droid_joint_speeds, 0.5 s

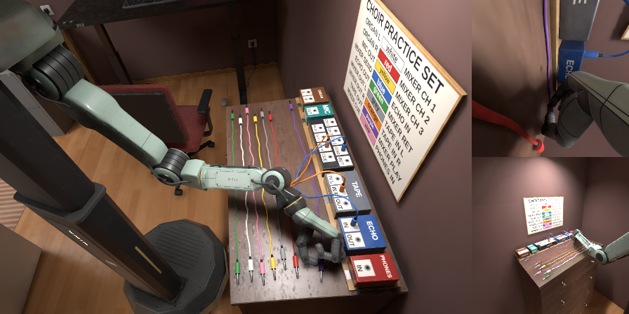R joints 86 30 72 -44 -53 -17, -29 -740 7, -80 -20 -56, 22 -98 3, 5, tips 22 39 128, 24 73 132, 8 52 89, -13 49 80. Torso joints 682. Base. Camera -319 -712 797, 57 32 -76, 36 -92 -12

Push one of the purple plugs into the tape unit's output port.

[0.00, 0.00, -0.01, 0.00, 0.00, 0.00, 0.94, 0.001, 0.002, -0.001, 0.000, -0.004, 0.000, 0.000, 0.000, 0.000, 0.000, 0.000, 0.000, 0.000, 0.000, 0.000, 0.000]
